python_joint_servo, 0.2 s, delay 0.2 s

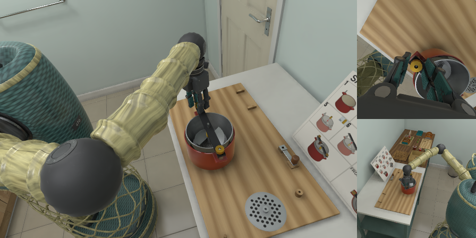R joints 110 20 78 103 -72 -81 -148, 659 99 173, 0 0 -100, 75 -66 0, 38. Torso joints 610. Camera 758 -513 747, -21 67 -72, 98 13 -16
arm.servo_j([1.924, 0.347, 1.368, 1.802, -1.261, -1.421, -2.590])
arm.gripper.move(0.038)
torso.move(0.610)

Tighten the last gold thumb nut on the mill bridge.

arm.servo_j([1.924, 0.346, 1.369, 1.803, -1.261, -1.420, -2.612])
arm.gripper.move(0.018)
